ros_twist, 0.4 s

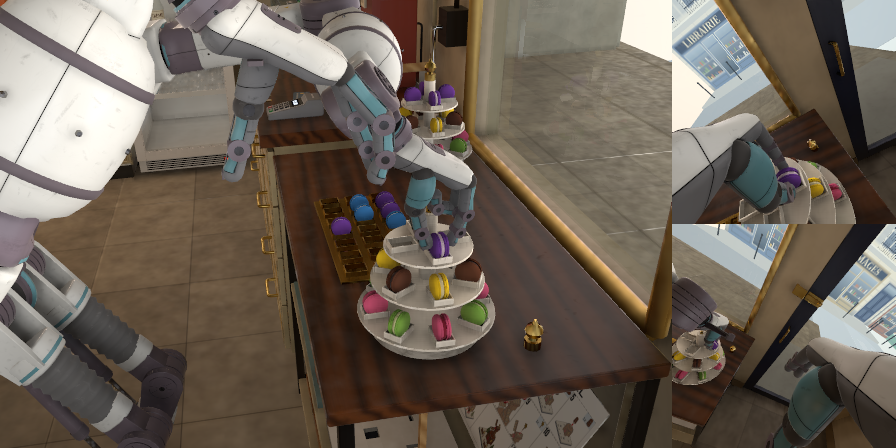R 504 -548 1302, -1 0 -100, 100 1 -1, 119, tips 21 -14 152, 30 130 154, 6 130 155. L 691 -285 1061, 0 0 -100, -97 -24 0, 8, tips 21 -37 154, 24 -77 155, 9 -55 82. Base. Camera 532 -1166 1563, 0 88 -47, 100 -2 -4

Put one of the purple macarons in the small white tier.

right_twist: {linear: {x: 0.000, y: 0.000, z: 0.000}, angular: {x: 0.00, y: 0.00, z: 0.00}}
right_gripper: {position: 0.119}
right_thumb: {thumb_x: 0.000, thumb_y: 0.000, thumb_z: 0.000}
right_index: {index_x: 0.000, index_y: 0.000, index_z: 0.000}
right_middle: {middle_x: 0.000, middle_y: 0.000, middle_z: 0.000}
left_twist: {linear: {x: -0.001, y: 0.000, z: -0.003}, angular: {x: 0.00, y: 0.00, z: 0.00}}
left_gripper: {position: 0.010}
left_thumb: {thumb_x: -0.002, thumb_y: 0.020, thumb_z: 0.004}
left_index: {index_x: -0.002, index_y: -0.019, index_z: 0.003}
left_middle: {middle_x: 0.000, middle_y: 0.000, middle_z: 0.000}
cmd_vel: {linear: {x: 0.000, y: 0.000}, angular: {z: 0.000}}
